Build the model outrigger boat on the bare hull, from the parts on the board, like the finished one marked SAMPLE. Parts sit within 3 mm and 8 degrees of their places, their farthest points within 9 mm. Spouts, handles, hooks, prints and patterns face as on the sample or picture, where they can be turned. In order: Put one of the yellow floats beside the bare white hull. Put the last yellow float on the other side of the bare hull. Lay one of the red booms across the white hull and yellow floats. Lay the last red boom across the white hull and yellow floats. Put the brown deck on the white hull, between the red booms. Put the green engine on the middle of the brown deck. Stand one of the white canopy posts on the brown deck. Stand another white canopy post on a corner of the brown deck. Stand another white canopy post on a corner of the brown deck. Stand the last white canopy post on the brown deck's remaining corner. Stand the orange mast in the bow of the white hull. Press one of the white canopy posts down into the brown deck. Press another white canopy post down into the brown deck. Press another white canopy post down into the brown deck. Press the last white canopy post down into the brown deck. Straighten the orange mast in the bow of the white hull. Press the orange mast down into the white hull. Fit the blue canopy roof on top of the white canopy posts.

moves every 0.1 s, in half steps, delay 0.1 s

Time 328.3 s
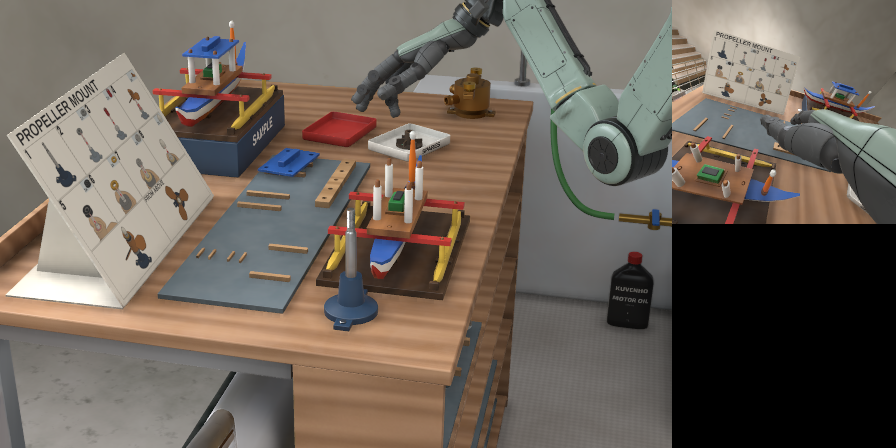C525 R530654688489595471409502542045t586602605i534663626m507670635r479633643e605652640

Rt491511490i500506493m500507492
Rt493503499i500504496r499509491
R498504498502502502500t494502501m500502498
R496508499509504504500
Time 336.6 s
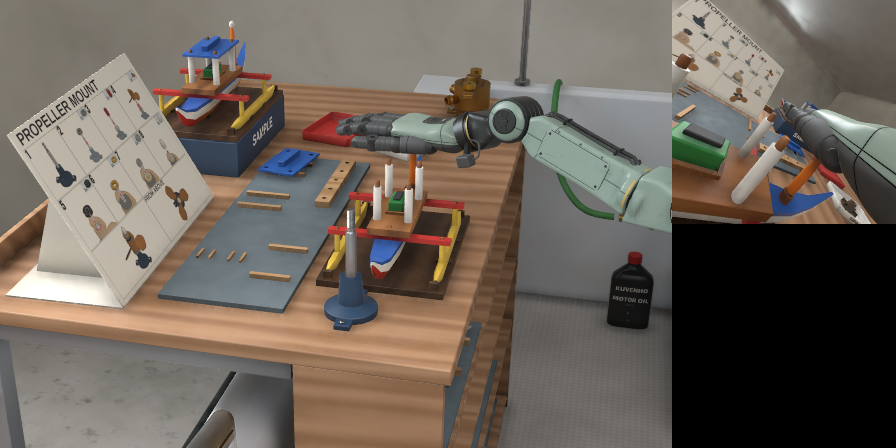C525 R519684687461588526426453548034t569624589i534672616m506684622r477673617e630662605

R498526498
hold
hold
hold
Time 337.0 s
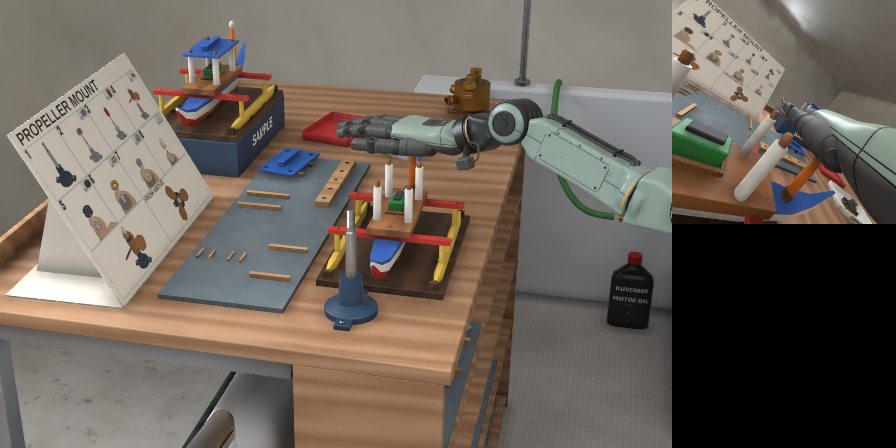C525 R519685687461588526426453548034t569624589i534672616m506684622r477673617e630662605

hold
hold
R498524500
R498526500
R500528498
R500530498
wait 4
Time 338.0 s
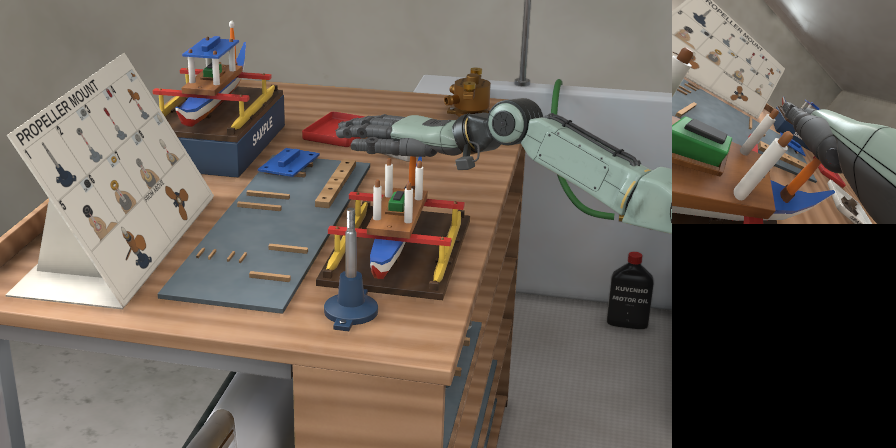C525 R519685688461588526426453548034t569624589i534672616m506684622r477673617e629662605

hold
R498526498
R498522498
R498516498
R498512498
R498508498
R500504498
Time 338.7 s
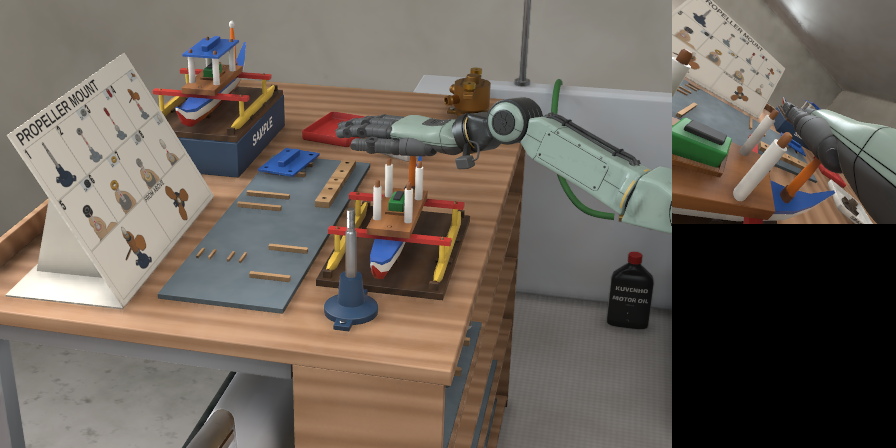C525 R519685688461589526426454548034t569624589i534672616m506684622r477673617e629662605

R500502498
R498500500
R498496500
R500492500
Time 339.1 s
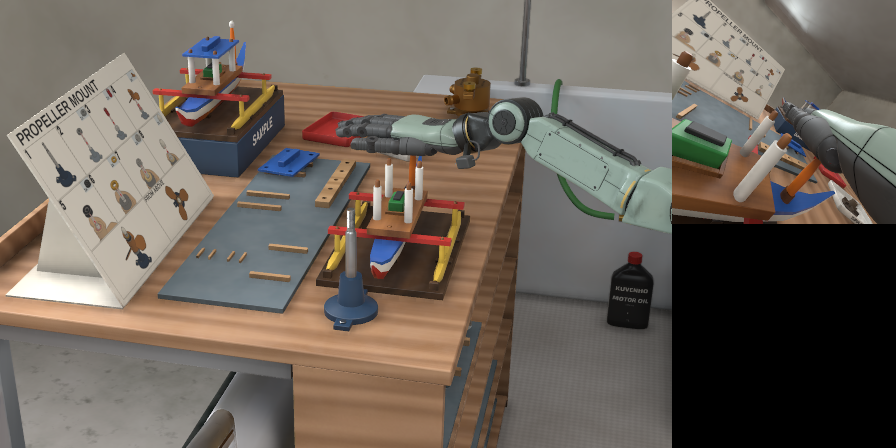C525 R519685687461588526426453548034t569624589i534672616m506684622r477673617e630662605

R500488500
R500482500
R500476500
R500474500
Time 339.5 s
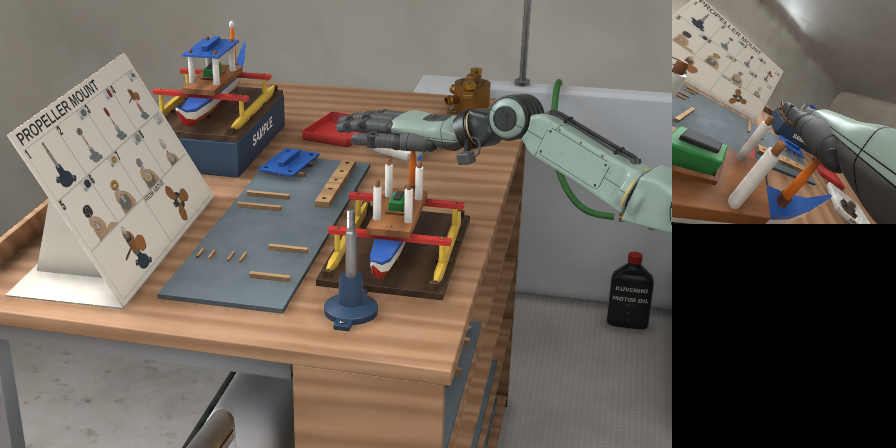C525 R519682687460588526426452548034t569624589i534672616m506684622r477673617e630662605

R498476500
R500480500
R500484500
R500490500
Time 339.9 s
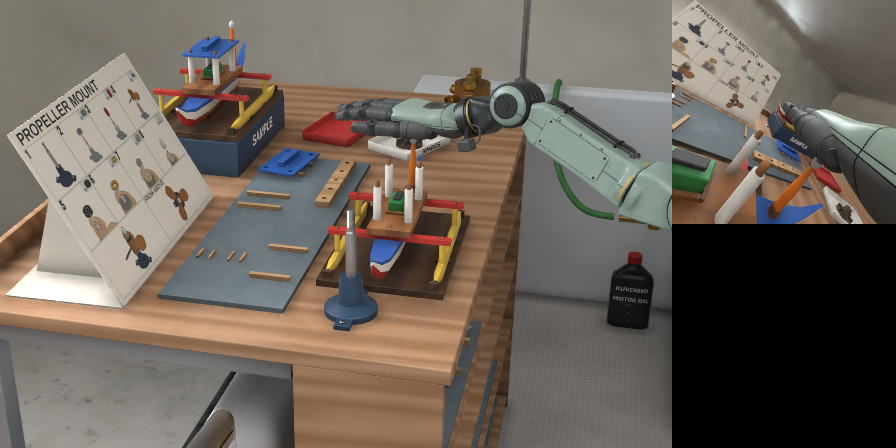C525 R519677687460588526426452548034t569624589i534672616m506684622r477673617e629662606

hold
hold
hold
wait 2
R500478500
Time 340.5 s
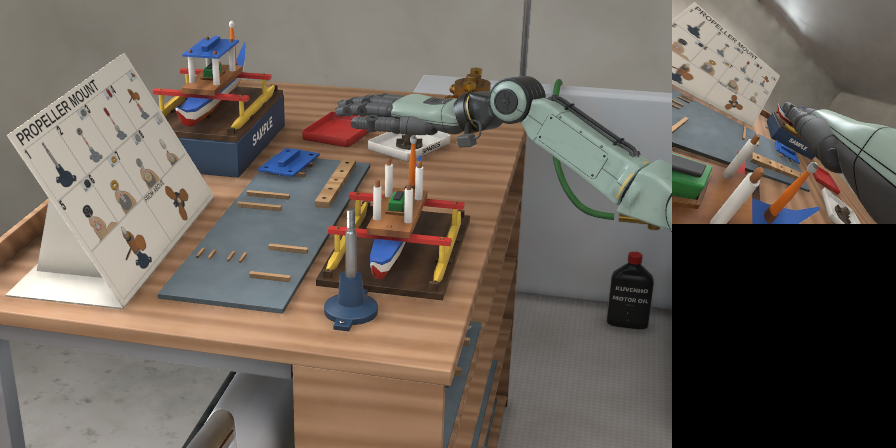C525 R519676687460588526426452548034t569624589i534672616m506684622r477673617e629662606

R497452505
R488434521
R476426537
R468428549
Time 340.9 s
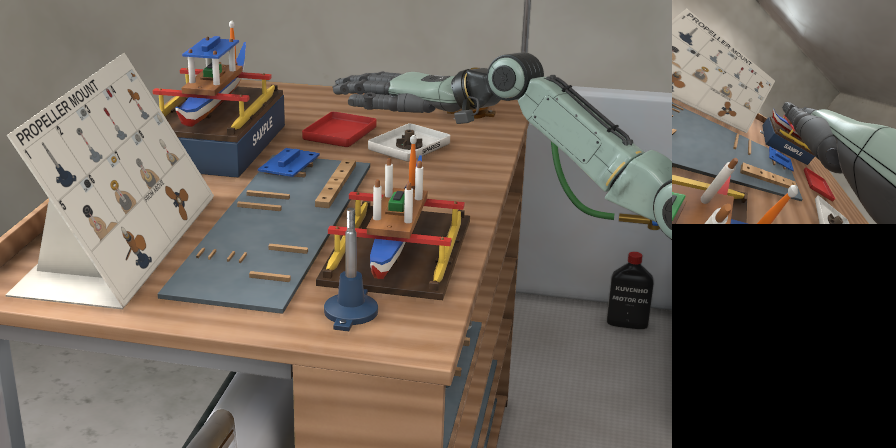C525 R517664690460588526427452548034t569624589i534672616m506684622r477673617e625662610

R467436551
R473452542
R483466528
R492482514
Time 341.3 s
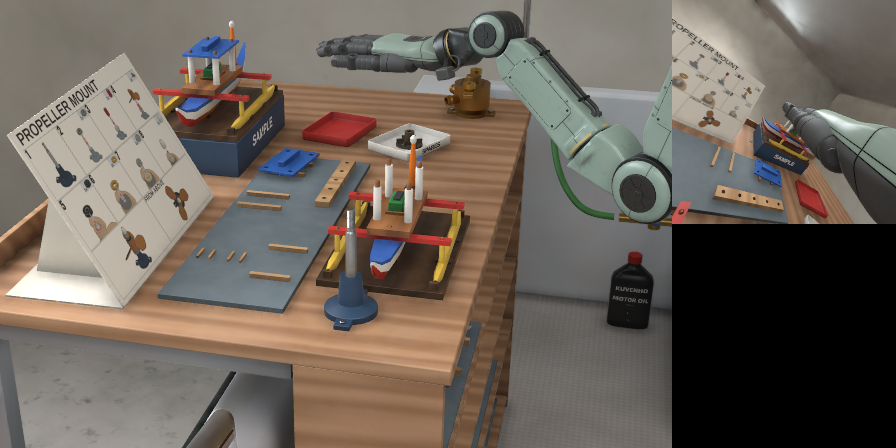C525 R511652700460588526426453548034t569624589i534672616m506684622r477673617e613659622

hold
hold
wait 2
Rt503498501i499498502m500499502
Rt522478514i495488513m499479516r500490510
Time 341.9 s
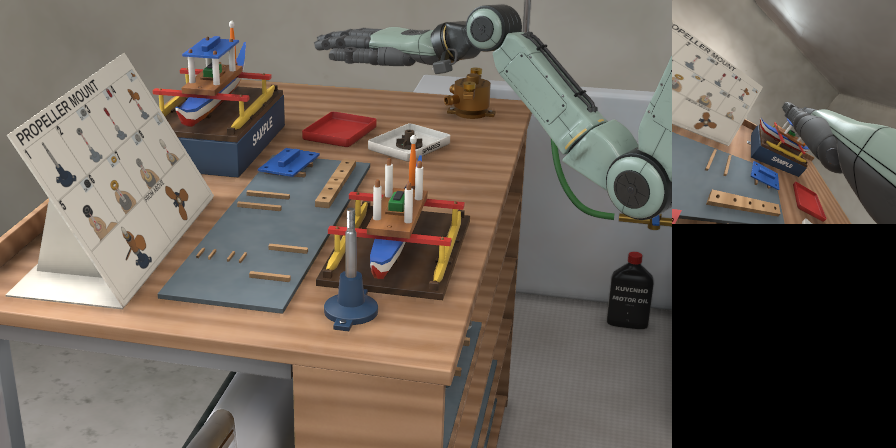C525 R510651701460588526426452548034t569624589i534672616m506684622r477673617e611658624

Rt525444536i490478521m499416526r502447527
Rt499411553i488461527m501380488r507394508
Rt448396547i491469518m503402452r509392455
Rt433418525i495477511m503456449r506435442
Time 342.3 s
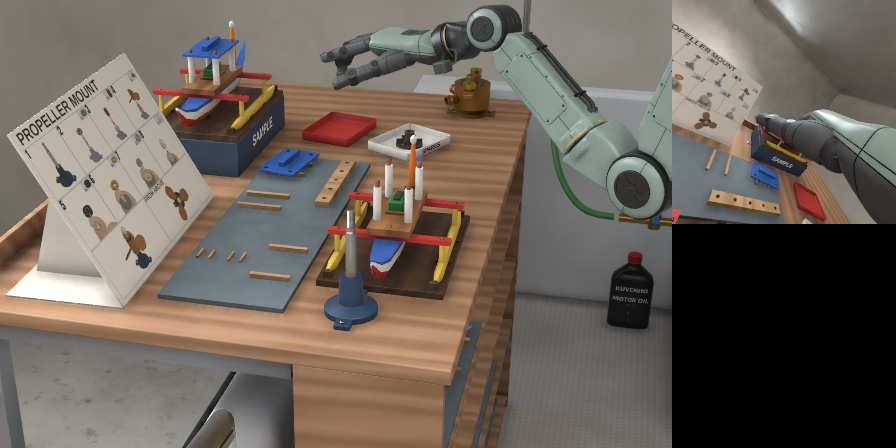C525 R510651701460588526426452548031t593571624i524648638m504596645r481612644e611658624

hold
Rt480479497m500497492r501498489
Rt489492497m500500494r500500493
R492500510499500496500t492503500i500497501r500501494
